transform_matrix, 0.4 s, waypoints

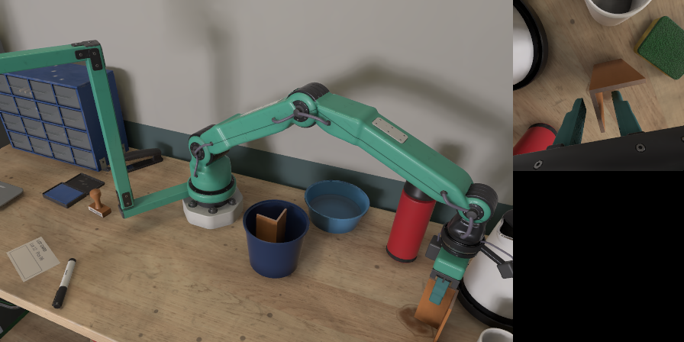R 575 215 106, 0 0 -100, 35 -94 0, 36. Camera 792 -363 712, -70 45 -55, 53 85 1
matrix: 0.935 0.353 -0.001 0.575 0.353 -0.935 0.000 0.215 -0.001 0.000 -1.000 0.106; gripper: 0.036

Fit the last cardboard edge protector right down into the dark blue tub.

matrix: 0.936 0.353 0.000 0.575 0.353 -0.936 0.000 0.215 0.000 0.000 -1.000 0.104; gripper: 0.006
